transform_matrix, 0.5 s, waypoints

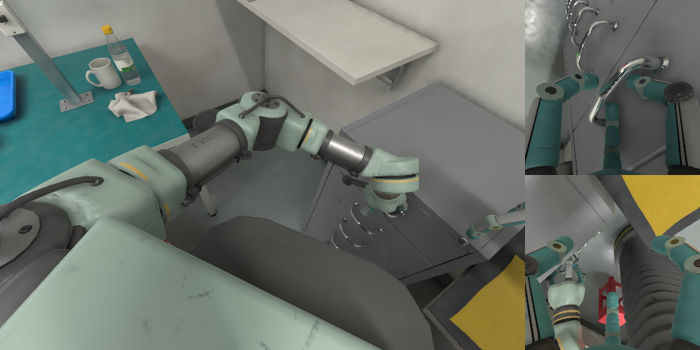R 386 -313 951, 0 0 -100, -97 25 0, 100, tips 0 -58 147, 50 29 147, -50 29 147. L 497 -153 758, 32 -21 -92, 87 46 20, 38, tips 0 27 147, 23 -14 147, -23 -14 147. Base. Camera 91 26 1343, 51 23 -83, 41 -91 0
right matrix: -0.248 -0.969 0.001 0.386 -0.969 0.248 0.001 -0.313 -0.002 -0.001 -1.000 0.951; gripper: 0.100; thumb: 0.000 -0.058 0.147; index: 0.050 0.029 0.147; middle: -0.050 0.029 0.147
left matrix: -0.380 0.867 0.321 0.497 0.864 0.457 -0.212 -0.153 -0.331 0.196 -0.923 0.758; gripper: 0.038; thumb: 0.000 0.027 0.147; index: 0.023 -0.014 0.147; middle: -0.023 -0.014 0.147
base: 0.000 0.000 0.000

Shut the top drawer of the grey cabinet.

right matrix: -0.247 -0.969 0.001 0.386 -0.969 0.247 0.001 -0.313 -0.002 -0.001 -1.000 0.951; index: 0.050 0.030 0.146
left matrix: -0.381 0.867 0.320 0.482 0.864 0.457 -0.211 -0.142 -0.330 0.196 -0.923 0.796; thumb: 0.000 0.027 0.146
